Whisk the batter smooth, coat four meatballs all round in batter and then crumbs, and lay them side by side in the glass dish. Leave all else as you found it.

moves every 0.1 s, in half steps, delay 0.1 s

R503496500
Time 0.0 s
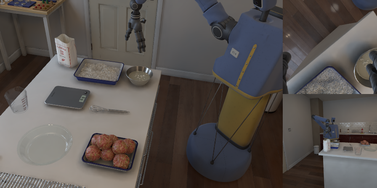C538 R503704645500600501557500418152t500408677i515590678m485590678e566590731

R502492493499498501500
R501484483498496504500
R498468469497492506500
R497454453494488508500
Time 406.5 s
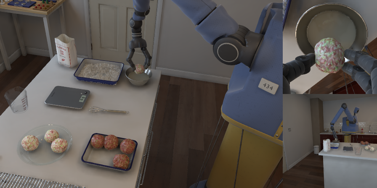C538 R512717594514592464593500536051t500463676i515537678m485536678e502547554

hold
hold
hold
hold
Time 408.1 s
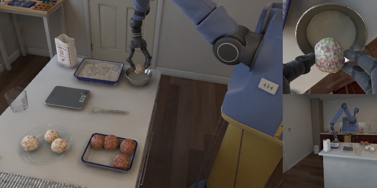C538 R512717594514592464593500536051t500463676i515537678m485536678e502547554

R494494500
R484492501
R464492506
R443494509501500504500
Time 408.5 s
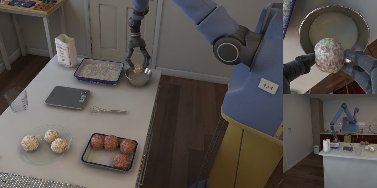C538 R508717595514592464593500536051t500463676i515537678m485536678e502547554

R418496511507500507500
R401498511517502509500
R391500509529502514500
R385500509540502517500
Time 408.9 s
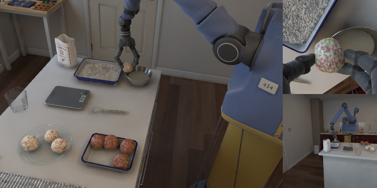C538 R487718598508596475593502536051t500463676i515537678m485536678e501544550

R385502506549502520500
R387504504554502523500
R389506504557502523500
R395506505559502522500e448524403
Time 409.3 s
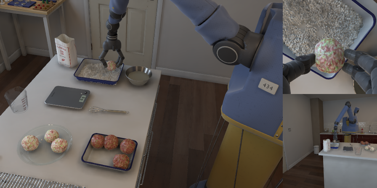C538 R462719600493599511594502535051t500463676i515537678m485536678e494542532

R406508505559500522500
R418508503559500522500
R433506502557502520500
R446506501553500519500
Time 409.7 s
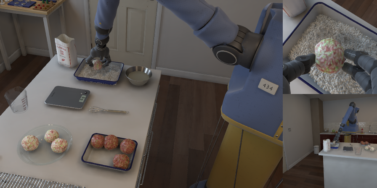C538 R443721602480585549593501535051t500463676i515537678m485536678e484550513

R455506501549500517500e446588441
R460506501545500516500e447596449
R469506502538500514500e456592470
R480504502528500510500e472570499
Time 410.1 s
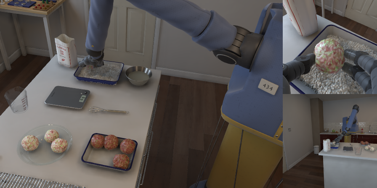C538 R433723602472563572593500536051t500463676i515537678m485536678e474565502

R490500504517500506500e484546512
R500496503508500503500e491528514
hold
hold
